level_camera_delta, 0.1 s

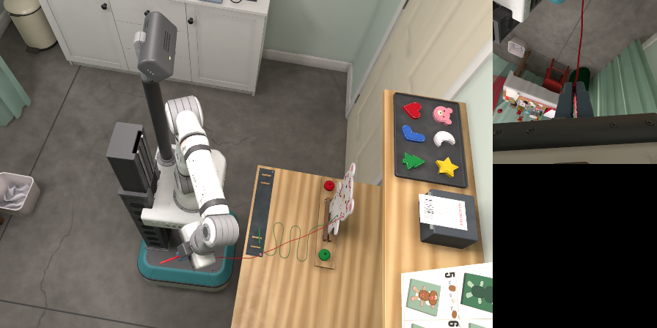R -102 1093 285, -45 89 -3, 40 18 -90, 4. Base. Camera 1615, 6 89 46, 100 -7 0

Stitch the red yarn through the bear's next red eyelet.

R556527538495530489496 B500500500
